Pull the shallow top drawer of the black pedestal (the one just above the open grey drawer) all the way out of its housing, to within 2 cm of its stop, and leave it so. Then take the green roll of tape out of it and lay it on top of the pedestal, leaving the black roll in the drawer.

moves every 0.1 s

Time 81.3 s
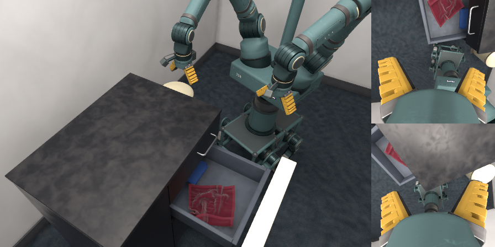C548 R497675475500600500437500578087e539595542 L578665422500600500437500578087e645586462

L500500500500500500460
L499503501501500501460
L497509502502499502460
L493520503504498505500
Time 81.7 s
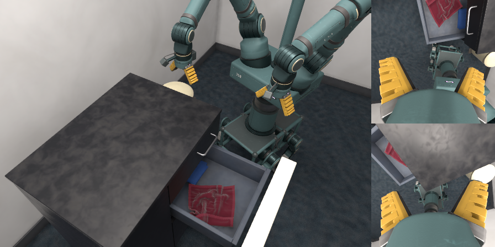C548 R497675475500600500437500578087e539595542 L577668423498600502437497577079e645586462

L488532505507497508460
L485541507510496511460
L483547508511496512476
L482548508511496513500
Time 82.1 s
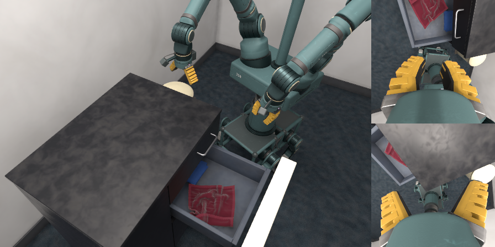C548 R497675475500600500437500578087e539595542 L570685426482597515435477572026e640589455

L482551509511496513500
L482549508511495513500
L482550509511495513500
L481550509511495513500
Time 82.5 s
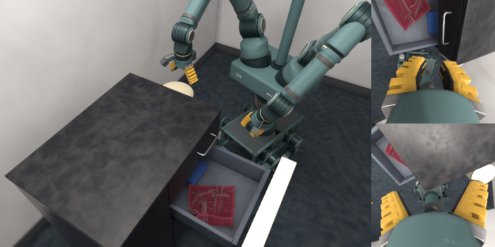C548 R497675475500600500437500578087e539595542 L563706429464589528436455562026e633599441

L482549509510496512500
L481550509510496512500
L480549510510496512500
L478547511510496512500
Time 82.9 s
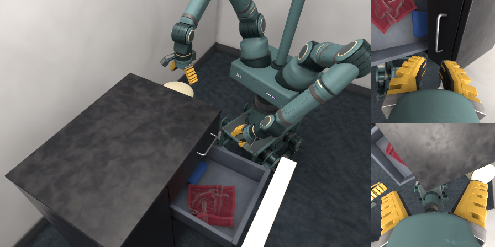C548 R497675475500600500437500578087e539595542 L554727433449577538442436551026e632620423

L477547512510496513500
L475544513511496514500
L474542514512495514500
L474536514511495514500
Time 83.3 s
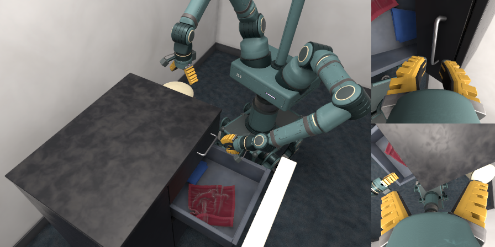C548 R497675475500600500437500578087e539595542 L544745439433559546453419535026e636653410

L474532515511495514500
L479523512509496511500
L485515509507497508500
L491508505
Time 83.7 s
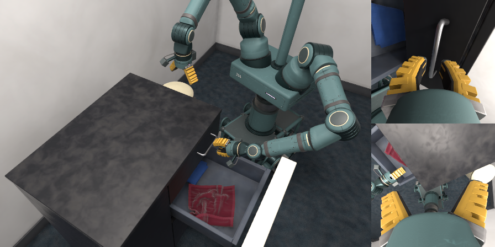C548 R497675475500600500437500578087e539595542 L536754444424543548463410523026e639680409

L496503502501499502500
hold
hold
hold
L496502502
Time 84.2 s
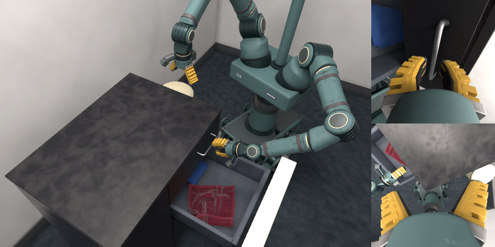C548 R497675475500600500437500578087e539595542 L536754444423542548464409523026e639682409

L492504505
L486507509
L482508510500501500474
L484507509
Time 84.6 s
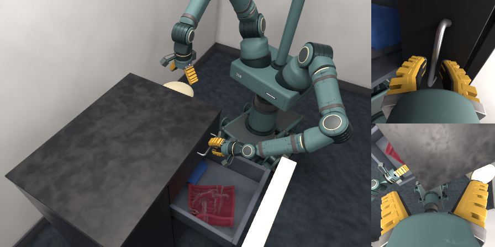C548 R497675475500600500437500578087e539595542 L530757447423542548464409523026e634686410

L489505506
L495503503
L498501501
hold
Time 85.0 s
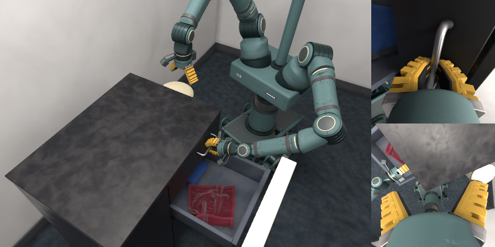C548 R497675475500600500437500578087e539595542 L527759449424542549464409523003e631688411

hold
hold
hold
hold
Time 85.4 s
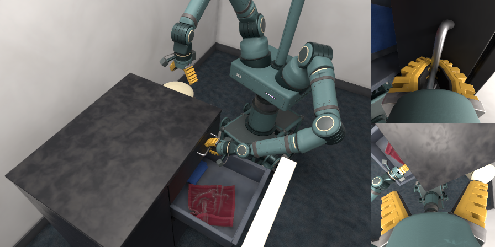C548 R497675475500600500437500578087e539595542 L527759449424542549464409523000e631688411

L507498495
L513498491
L524498484
L534498478
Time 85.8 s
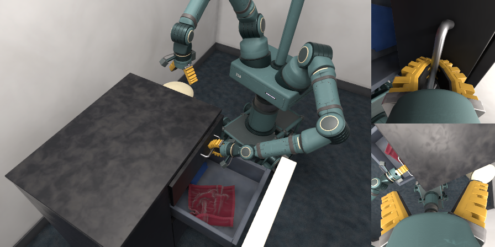C548 R497675475500600500437500578087e539595542 L532759445424543549464410523000e634687410

L542498473
L544498471
L546498470
L548498468
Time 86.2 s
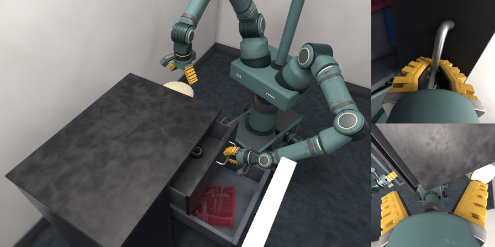C548 R497675475500600500437500578087e539595542 L550759434424542549464409523000e648682410

L548498468
L548498469
L548498468
L548498469
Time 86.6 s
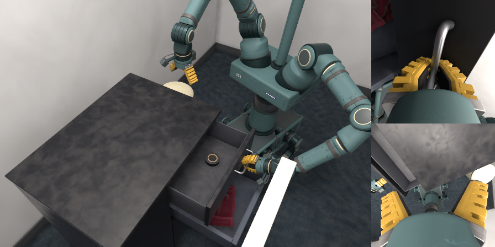C548 R497675475500600500437500578087e539595542 L569759422424542549464409523000e661676411

L547498469
L548498469
L547498469
L547498469
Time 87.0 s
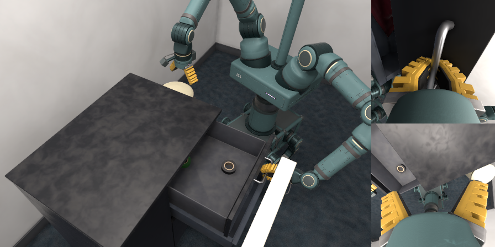C548 R497675475500600500437500578087e539595542 L588759410424542549464409523000e670673413

L547498469
L546498470
L541498473
L536498476
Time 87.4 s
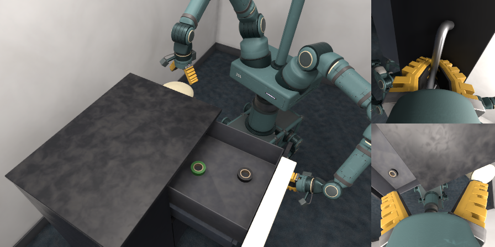C548 R497675475500600500437500578087e539595542 L606759399424542549464409523000e676672415

L526498482
L519498486
L513498490
L511498492
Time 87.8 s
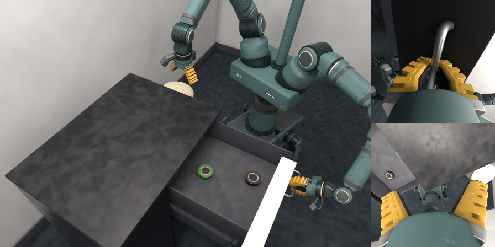C548 R497675475500600500437500578087e539595542 L613759395424542549464409523000e678673416

hold
L507498495
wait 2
R503504496500501500496 L503499497500499500524
R507510492500502501500 L501500499
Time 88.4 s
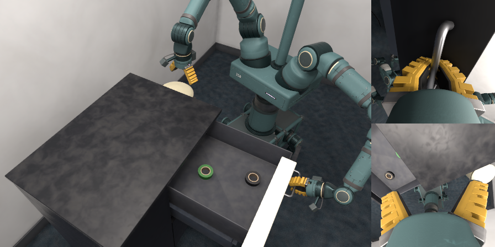C548 R497675475500600500438500578087e539595541 L613759395423542549465409522000e678673416

R513520484499504502500 L500500500
R517529478499505503500
R521536473499506503500
R523538470498507503500 L500500500
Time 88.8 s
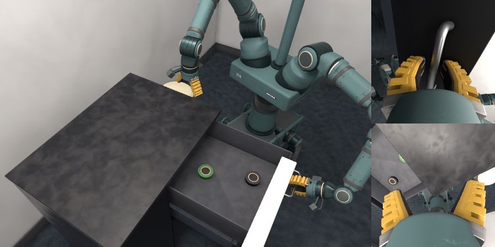C548 R504686467497600499443499582083e540598533 L613759395423542548464409522031e678673416

R523539470498508504500
R523539471498508504500 L501499500
R524539470498507503500 L504498497
R524539469498507503500 L509495494
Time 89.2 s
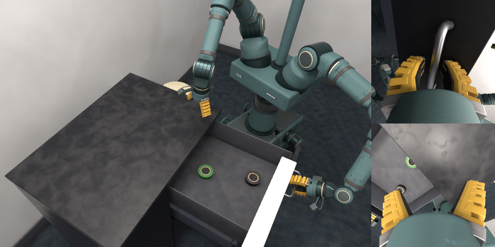C548 R514703454492600497453498588083e545605519 L613759394423542548464409522031e679672416

R523539470498508504500 L516491490
R523539470498508504500 L521489487
R523540471498507503500 L519490488
R522540471498506503500 L513493492
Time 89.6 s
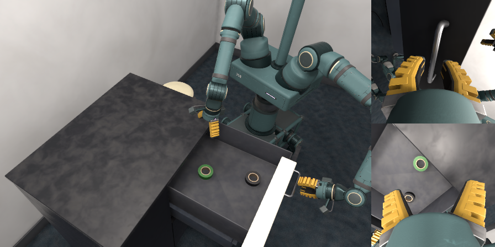C548 R524719441486599496463498593083e552616503 L621755390423542548464409522031e680670417

R519543472498507504500 L506496496
R516545474498508504500
R510548479498508504500
R503550484498508504500
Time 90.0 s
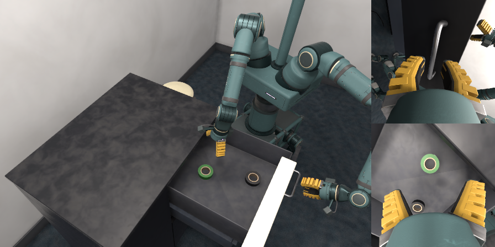C548 R530738431481598496474498596083e560632490 L622754389423542548464409522031e681670417

R496552490498509504500
R490551495498508504500
R487549498498506503500
R487544499499504502500
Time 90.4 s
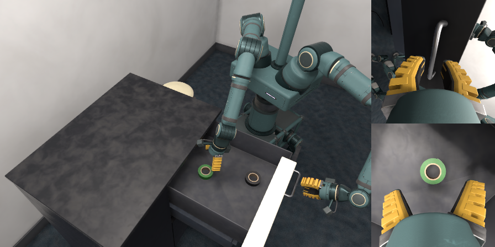C548 R527760428475597497485500599083e563652483 L622754389423542548464409522031e681670417

R490532500
R494519500
R497508500
hold
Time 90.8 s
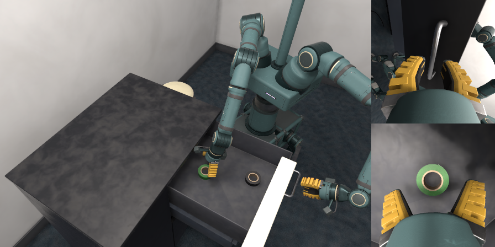C548 R525770428474597497486499599083e561661482 L622754389423542548464409522031e681670417

hold
R500500500
R500501500
R499505499
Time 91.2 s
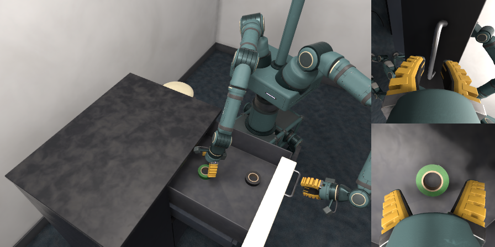C548 R524770427474597497486500599083e561661482 L622754389423542548464409522031e681670417

R497511499
R496518499
R495523499500500500477
R495520499
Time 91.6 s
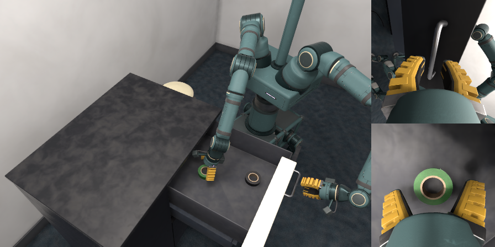C548 R523778427474597497486500599083e560669482 L622754389423542548464409522031e681670417

R497515499
R498508499
R499503500
hold
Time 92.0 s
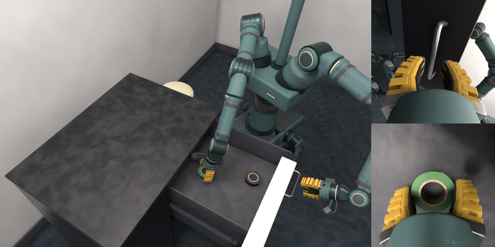C548 R522781427474597497486500599065e559673482 L622754389423542548464409522031e681670417

hold
hold
R500500500500500500490
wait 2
R502494500
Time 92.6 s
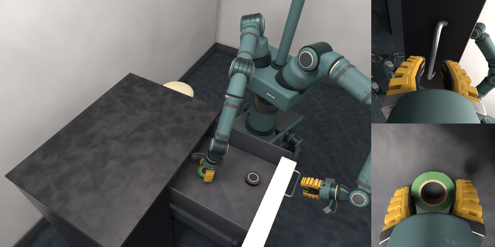C548 R522781427474597497486500599065e559673482 L622754389423542548464409522031e681670417

R504486500
R507472500
R510462501
R512452501
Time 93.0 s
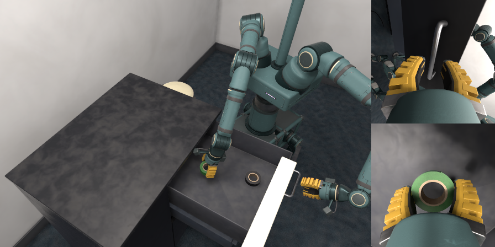C548 R525770427474597496486500599064e561662482 L622754389423542548464409522031e681670417

R513449502
R513447502
R513446502
R510447503
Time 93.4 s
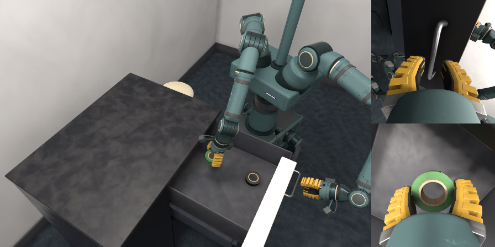C548 R530749428474597496486500599064e566642485 L622754389423542548464409522031e681670417

R506447504e503458516
R493451508
R478459514
R463472519
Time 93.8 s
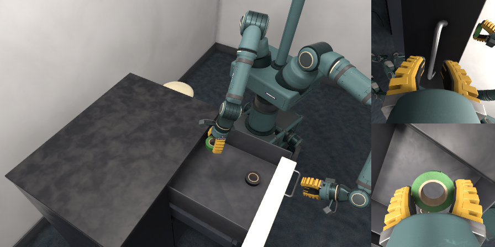C548 R528728431474597496486500599064e565625492 L622754389423542548464409522031e681670417

R455487521
R449495521
R449497521
R450498521
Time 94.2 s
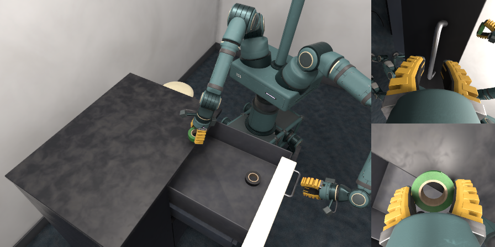C548 R508724440475597497486500599064e553623498 L622754389423542548464409522031e681670417

R450499521
R458506518
R468513514
R483517507
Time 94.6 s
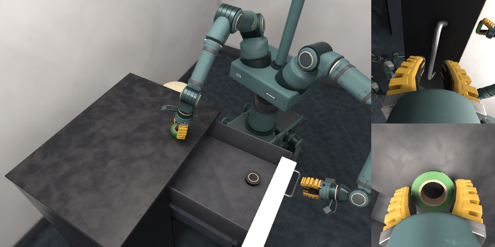C548 R490726448475597497486500599064e541626502 L622754389423542548464409522031e681670417

R494517503
R500514500
R500511500
R500506500
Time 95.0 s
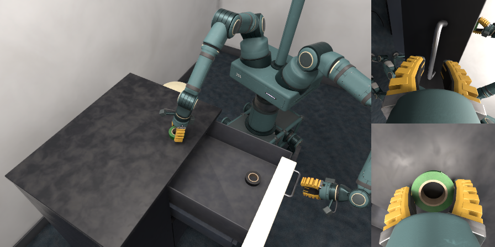C548 R489733448474597497486500599065e540630501 L622754389423542548464409522031e681670417

hold
hold
R500500500
hold
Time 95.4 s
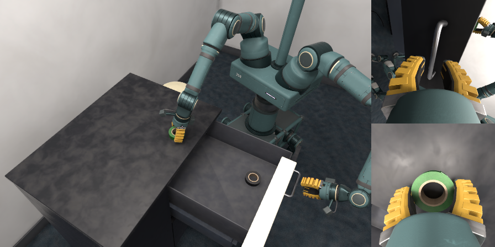C548 R488733448474597497486500599064e540630501 L622754389423542548464409522031e681670417

hold
hold
R500500500500500500521
hold
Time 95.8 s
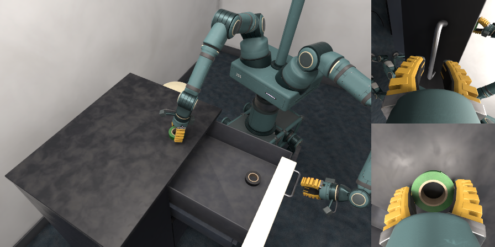C548 R488733448474597497486499599064e540630501 L622754389423542548464409522031e681670417

hold
hold
hold
hold
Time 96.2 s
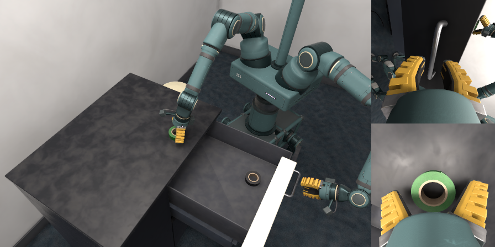C548 R488733448474597497486500599087e540630501 L622754389423542548464409522031e681670417

R500499500
R501495500
R503487500
R505475500
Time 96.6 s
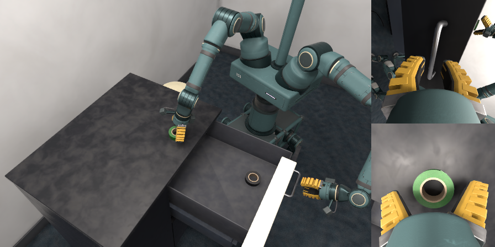C548 R489729448474597497486500599087e540628501 L622754389423542548464409522031e681670417

R507467501
R508463501
R507467501
R505476500
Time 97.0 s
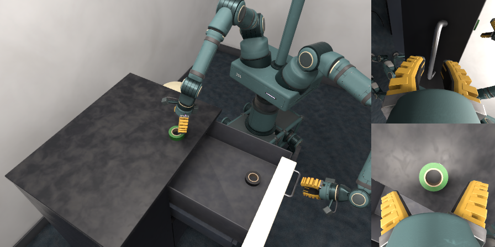C548 R492715449474597497486500599087e544619506 L622754389423542548464409522031e681670417

R502486501
hold
hold
hold
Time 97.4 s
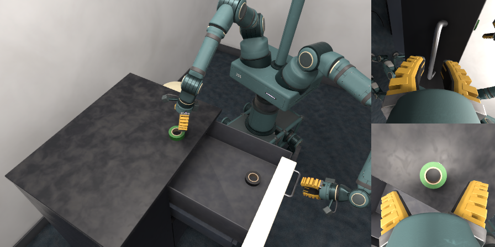C548 R492712449474597497486500599087e545616507 L622754389423542548464409522031e681670417

hold
hold
hold
hold
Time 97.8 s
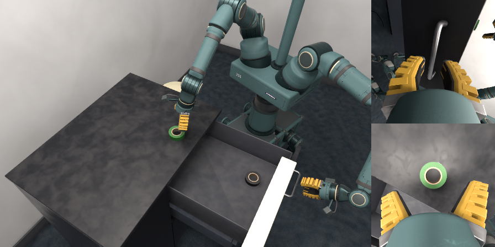C548 R492713449474597497486500599087e545616507 L622754389423542548464409522031e681670417

hold
hold
hold
hold
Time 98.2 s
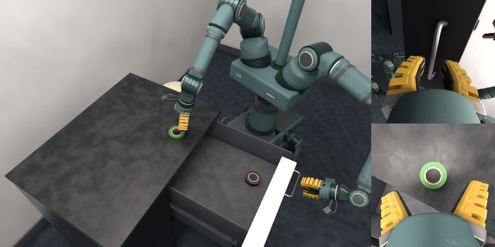C548 R492713449474597497486500599087e545616507 L622754389423542548464409522031e681670417

done
